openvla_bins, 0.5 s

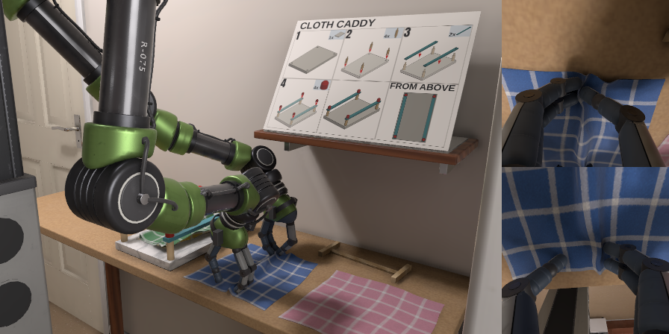R -48 255 970, 0 97 25, 81 15 -57, 46, tips 0 -32 146, 12 31 147, -12 31 146. L 74 219 1122, 0 97 24, 80 15 -58, 0, tips 0 1 142, 12 -13 145, -12 -16 145. Base. Camera 501, 1 -97 -24

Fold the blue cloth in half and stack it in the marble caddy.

128 128 128 128 128 128 47 128 135 128 128 123 128 128 123 128 128 128 128 128 128 128 0 128 128 128 128 128 128 128 128 128 128 128 128
